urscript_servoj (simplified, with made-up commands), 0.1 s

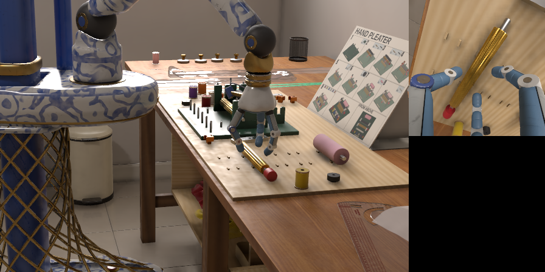R joints 41 51 1 80 0 50 -54, 481 -360 848, 0 0 -100, 97 23 0, 56, tips 0 -36 146, 31 18 147, -32 18 147. Torso joints 535. Base. Camera 325 -1908 1338, 2 96 -29, 100 -2 2
servoj([0.7173, 0.8840, 0.0130, 1.3883, -0.0082, 0.8699, -0.9355])
rq_move(154)
set_thumb([0.000, -0.036, 0.146])
set_index([0.031, 0.018, 0.147])
set_middle([-0.032, 0.018, 0.147])
set_torso([0.535])
set_base([0.000, 0.000, 0.0000])

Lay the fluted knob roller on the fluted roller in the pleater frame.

servoj([0.7275, 0.9298, 0.0128, 1.3566, -0.0093, 0.8525, -0.9458])
rq_move(153)
set_thumb([0.000, -0.036, 0.147])
set_base([0.000, 0.000, 0.0001])
